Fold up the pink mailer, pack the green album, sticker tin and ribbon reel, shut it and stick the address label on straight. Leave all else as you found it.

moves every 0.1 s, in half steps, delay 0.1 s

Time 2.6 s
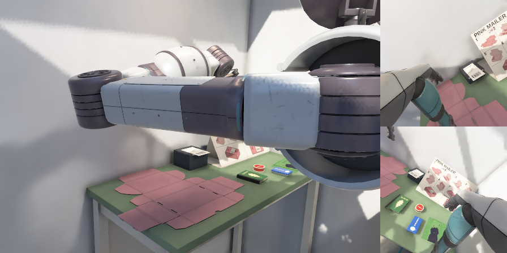C512 R624555561499600500430499571119t521486652i530630654m506630655e695424478 L505551516500600500571500429119t522514652i530370654m506370654e452519410

R500444500e490442495 L500442500e521502506
R500438500e491438490 L502434499502500501500e521494506
R500446500502500499500e494446495 L502446499e517486501
R499454498e496450499 L500454500e516478499
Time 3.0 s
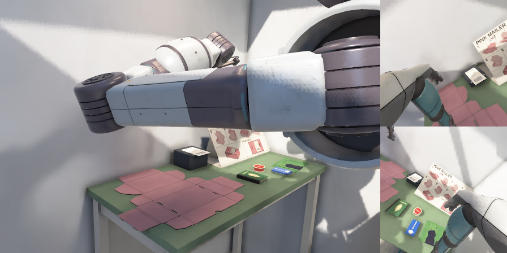C512 R624544561498600501430498571119t521486652i530630654m506630655e693413477 L505540516500600501571501429119t522514652i530370654m506370654e455520411

R500456500e498452501 L500456500e518474499
R502452499e498450501 L500450500501500502500e518472499
R502452499501500502500e498450501 L500450500e520472496
R500456500e499450504 L502454499e520468492
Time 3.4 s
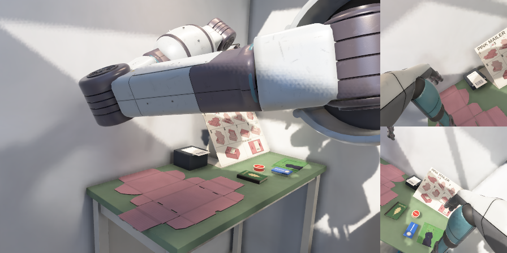C512 R624534561499600501430498571119t521486652i530630654m506630655e692403476 L505530516499600501571502429119t522514652i530370654m506370654e459515410

R500454500e497450505 L502456499e522468491
R500456500e499450504 L500456500e524468489
R502458499e499452502 L500458500e526470488
R500460500e497454505 L500460500e529474487
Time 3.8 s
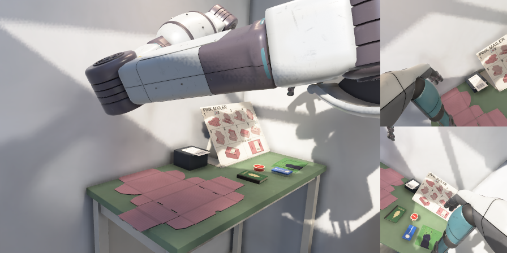C512 R624524561498600502430497571119t521486652i530630654m506630655e692393477 L506520516499600501571502429119t522514652i530370654m506370654e463509409

R500458500e493452504 L502462499e534478488
R500466500499500498500e490456507 L500470500e539484484
R500482500e488466516 L498488501498500499500e542492479
R499500502497500497500e484482517 L499506502e536514489
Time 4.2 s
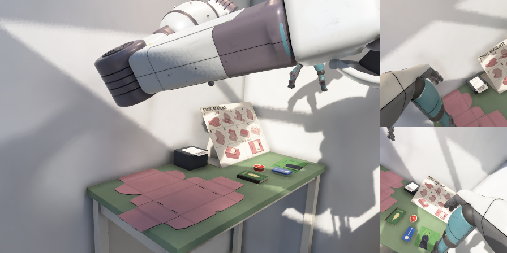C512 R624516561498600501430498571119t521486652i530630654m506630655e691383478 L506512516499600501571502429119t522514652i530370654m506370654e470504406

R499508502e486494510 L499514502499500498500e522524497
R500512500 L501518502
hold
hold
